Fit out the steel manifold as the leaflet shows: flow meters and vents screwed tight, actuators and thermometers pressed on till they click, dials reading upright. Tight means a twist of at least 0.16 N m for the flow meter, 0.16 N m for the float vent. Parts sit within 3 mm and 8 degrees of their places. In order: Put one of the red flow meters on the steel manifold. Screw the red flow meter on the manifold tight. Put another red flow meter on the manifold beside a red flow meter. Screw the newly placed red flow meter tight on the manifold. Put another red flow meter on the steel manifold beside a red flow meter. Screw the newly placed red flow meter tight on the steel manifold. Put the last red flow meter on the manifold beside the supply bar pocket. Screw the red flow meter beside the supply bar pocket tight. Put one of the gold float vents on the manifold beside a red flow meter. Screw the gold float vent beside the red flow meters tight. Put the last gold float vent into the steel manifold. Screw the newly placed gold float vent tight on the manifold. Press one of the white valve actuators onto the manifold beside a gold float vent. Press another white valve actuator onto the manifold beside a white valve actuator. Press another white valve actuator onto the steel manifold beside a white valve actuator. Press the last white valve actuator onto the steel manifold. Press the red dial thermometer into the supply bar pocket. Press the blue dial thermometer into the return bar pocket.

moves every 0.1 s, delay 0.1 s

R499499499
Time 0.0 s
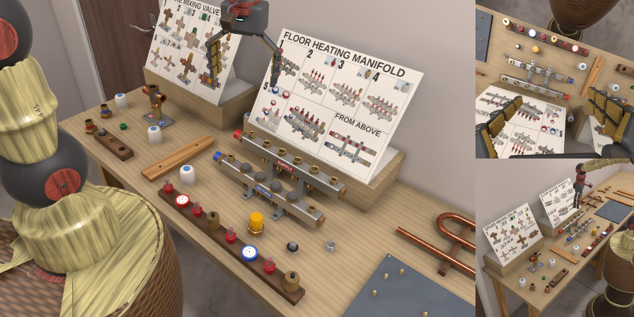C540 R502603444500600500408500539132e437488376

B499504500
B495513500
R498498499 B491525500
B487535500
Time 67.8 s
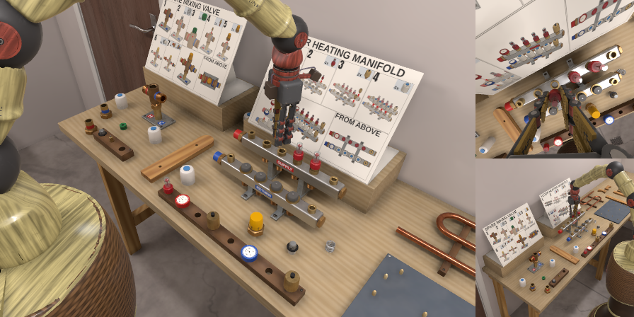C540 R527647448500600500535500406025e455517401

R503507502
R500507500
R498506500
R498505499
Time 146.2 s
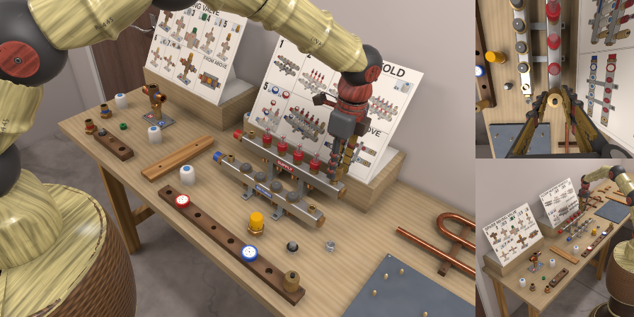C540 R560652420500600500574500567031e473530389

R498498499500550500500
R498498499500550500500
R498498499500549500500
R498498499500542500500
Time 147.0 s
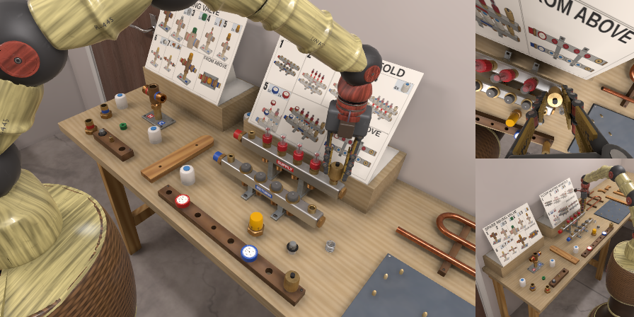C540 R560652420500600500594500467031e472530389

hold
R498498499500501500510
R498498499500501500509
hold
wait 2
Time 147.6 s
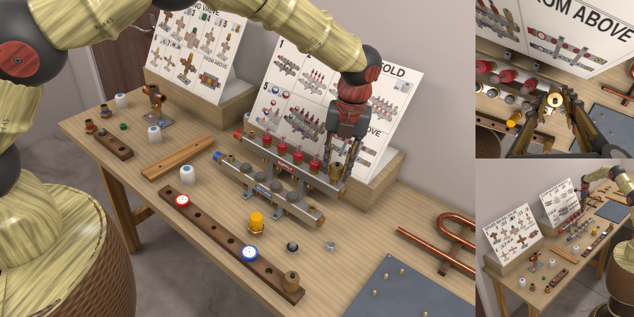C540 R560652420500600500594500466036e472530389

hold
hold
hold
R498488500
R498477499500500500507
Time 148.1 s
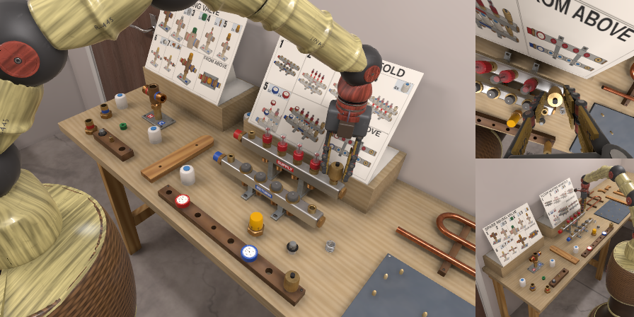C540 R560652420500600500594500466040e473530389

R496462494501498500500
R490457485500493500500
R481463467500483500500
R472478450500473500500
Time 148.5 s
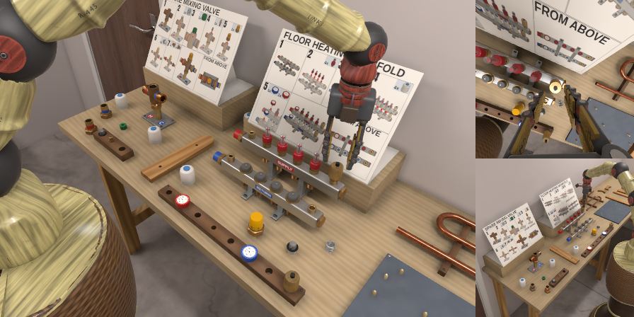C540 R557636414501600500597499476047e465520384

R467492439500467501500
R467499438499465501500
R466505438499464501500
R466510439499464500500
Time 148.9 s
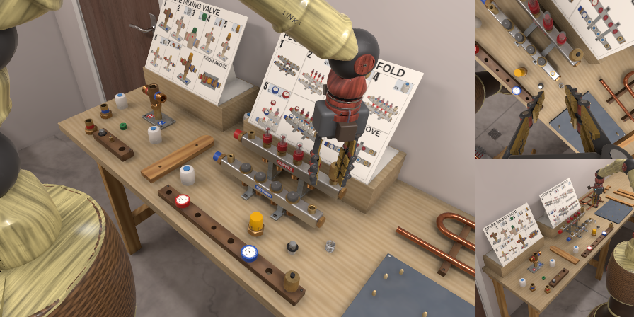C540 R545635392500600501598499517047e457512375

R467516440499464500500
R468523442499464501500
R472534448499464501500
R477543457499464500500
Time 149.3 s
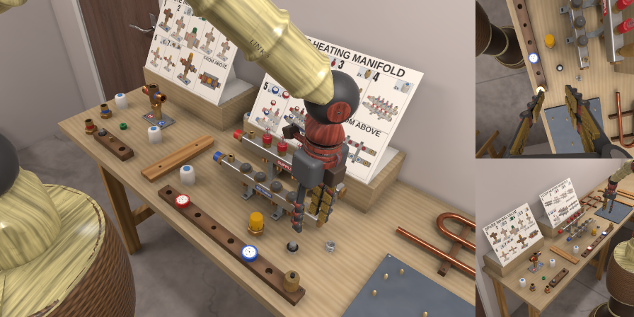C540 R532643369500600501578499563047e450507365

R483546471499464500500
R491540484499466500500
R495528493499472500500
R498517498499481499500
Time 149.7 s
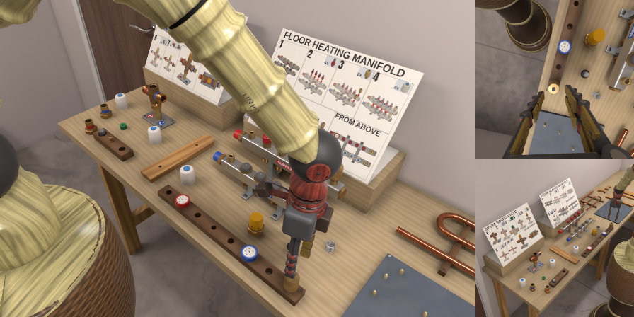C540 R527660359499600501539499592047e455513359

R498506499499490499500
hold
hold
hold
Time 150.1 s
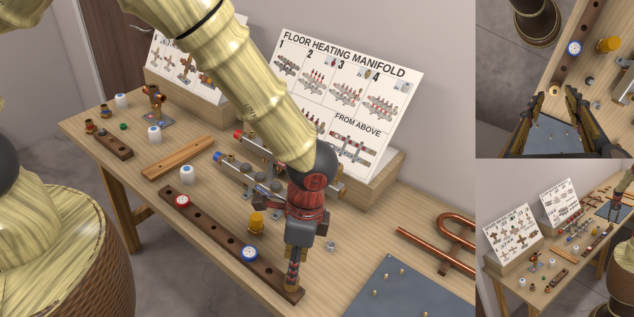C540 R526664358500600500527500596047e457515359

hold
hold
R499507500
R500517499
R499526499
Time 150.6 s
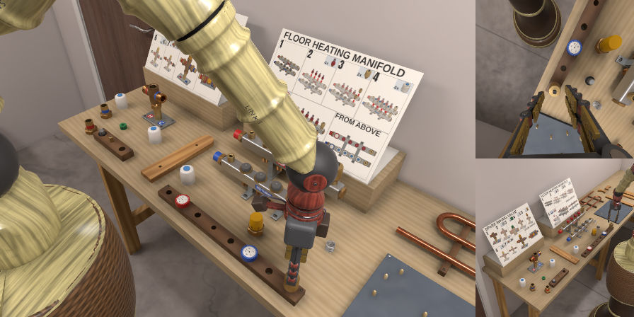C540 R526666358500600500527500596047e457515359

R500527499
R499521500
R499513500500500499460
R498505499500500499460
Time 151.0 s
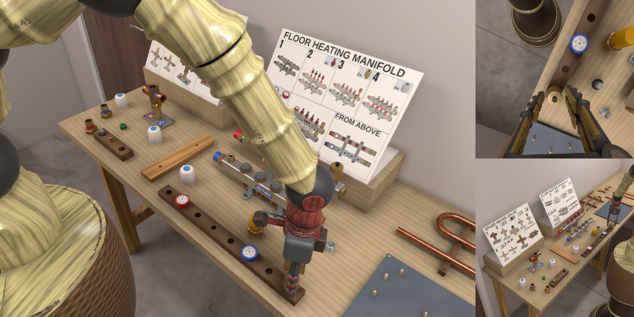C540 R527676358500600500527500596047e463522359

R498501499500500500460
hold
R499498500500500500460
R499499500500500500465
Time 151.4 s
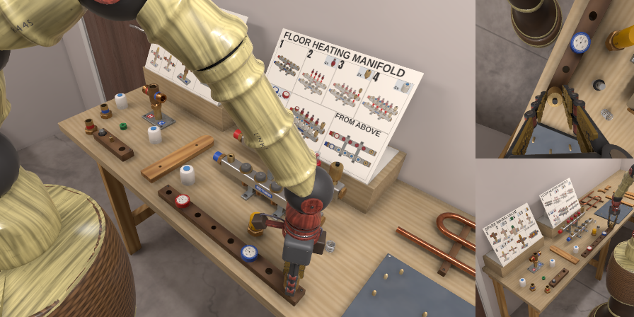C540 R527677358500600500527500596032e464523359

hold
hold
hold
hold
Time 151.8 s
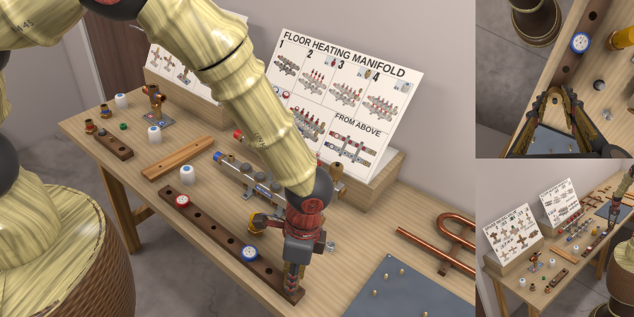C540 R527677358500600500527500596031e464523359

hold
R499489499
R498478500500499499500
R499464501500495499500
R498457503500489500500
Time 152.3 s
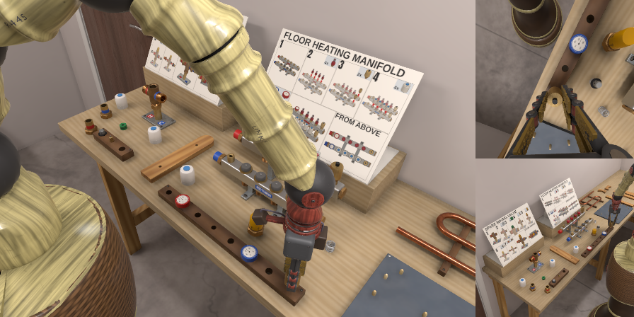C540 R527672358500600500526500596031e462521359

R502456508500473500500
R504462515500457501500
R506471523500446501500
R508476529500442500500
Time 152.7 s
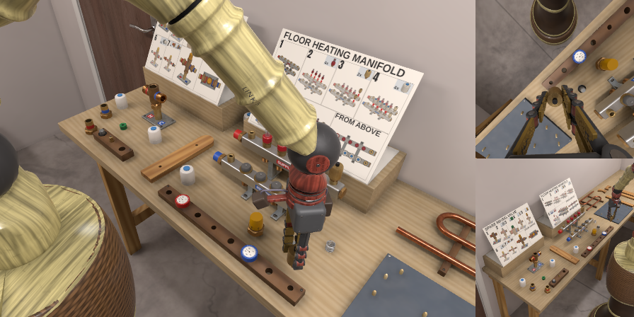C540 R528656363500600500483500599031e454512361

R508482533500442500500
R509486534500442500500
R509490535500442500500
R509493536501441500500
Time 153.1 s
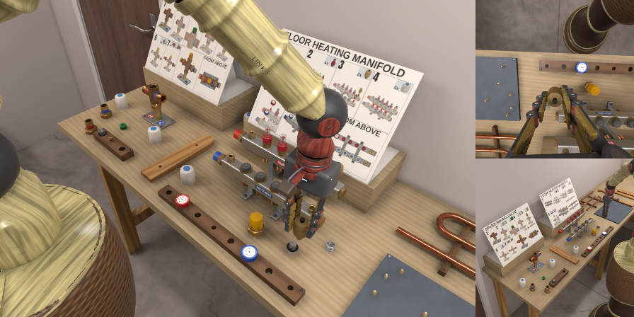C540 R532650376500600499416500555031e453511367

R509495536501442500500
R509497536501442499500
R508498534501442499500
R507498531500441499500
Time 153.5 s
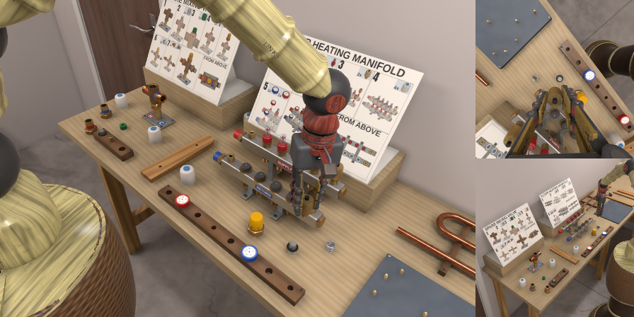C540 R536650391500600500403500477031e456513373

R506498525500442500500
R505499521500442500500
R503500514501442500500
R501501510501444499500
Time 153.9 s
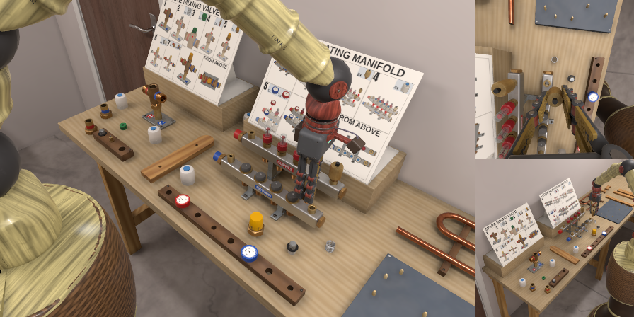C540 R539650401500600499451499413031e459515379

R500502505501455499500
R499501502500469500500
R499500500500484500500
hold
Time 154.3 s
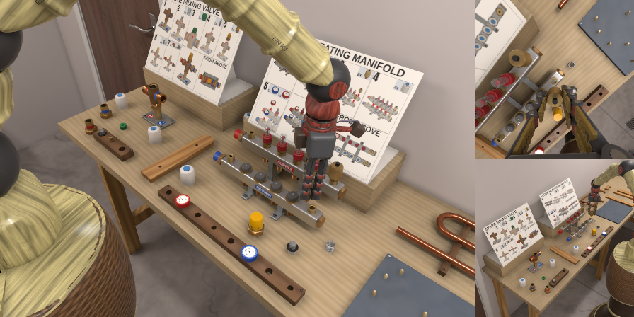C540 R540651403500600500505500400031e460517380

hold
R498498499500500500500
hold
R500499499
R503500500
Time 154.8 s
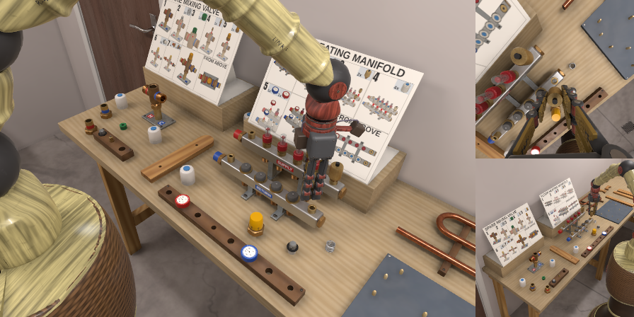C540 R540651403500600500507500400031e460517380

R506503500
R508505500
R508507500
R505507500
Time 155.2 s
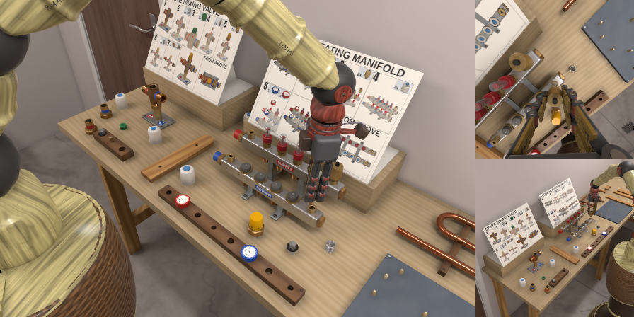C540 R543654403500600500507500400031e462519381

R501508499
R500506499
R499505499
R499505500
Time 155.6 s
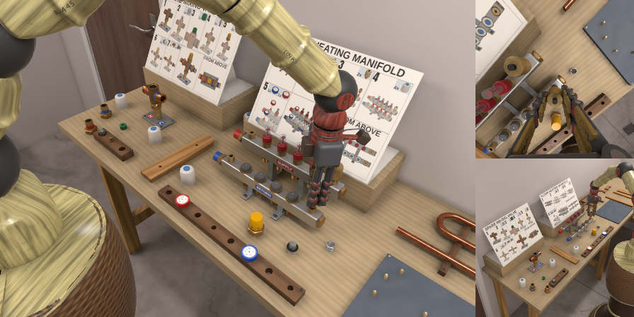C540 R544657403500600500507500400031e465522381

R499505500
R499504500
R499502499500513500500
R498501499500537500500
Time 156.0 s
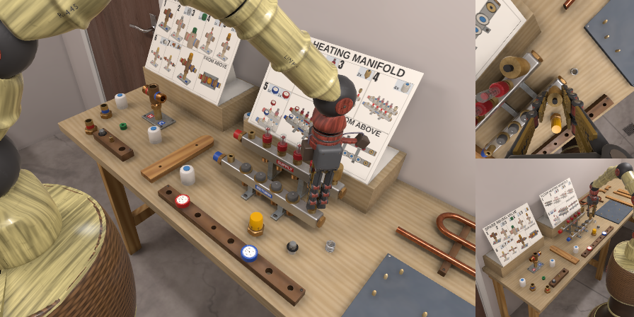C540 R544660403500600500506500400031e466523381

R498502500500556500500
R498502500500564500500
R498502499500565500500
R498502499500565500500
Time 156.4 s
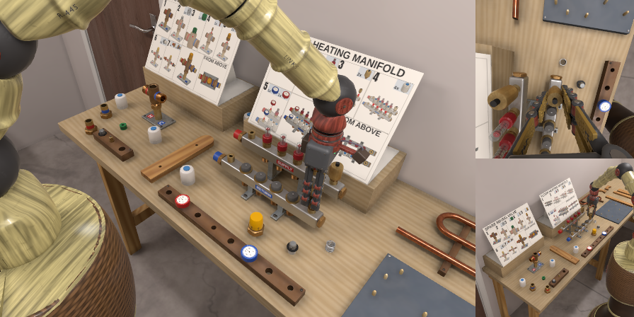C540 R544660404500600500436500423031e466523382

R498502499500565500500
R498501499501565500500
R498501499501565500500
R498501499500565500500
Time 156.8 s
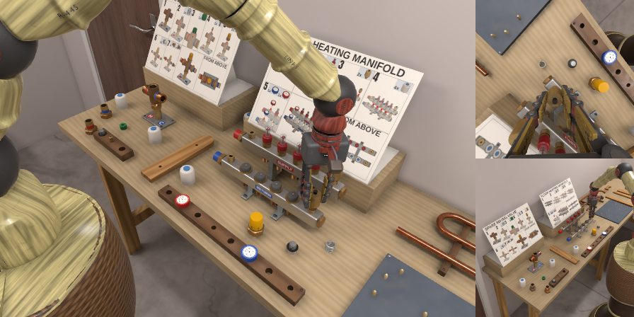C540 R544660404500600500401500513031e466523381

R498501499500565500500
R498501499500565500500
R498501499500565500500
R498501499500565500500
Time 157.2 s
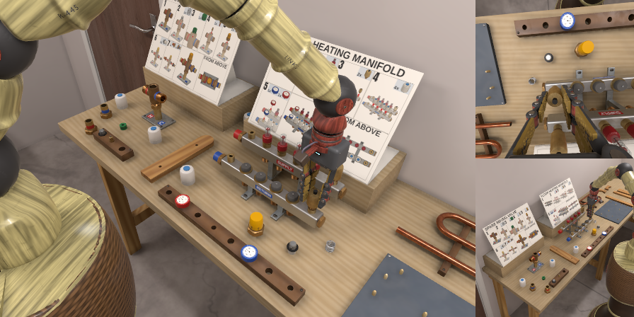C540 R544660404500600500439500579031e466523382

R498501500500565500500
R498501500501565500500
R498501500501564500500
R498500500500564500500
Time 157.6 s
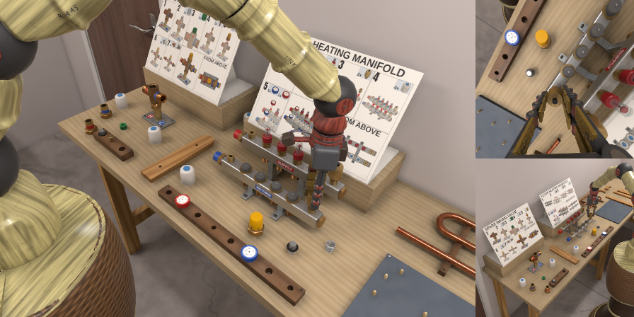C540 R544660403500600500524500597031e466523382

R498500500500565500500
R498500500501565500500
R498499500501565500500
R498499500500565500500
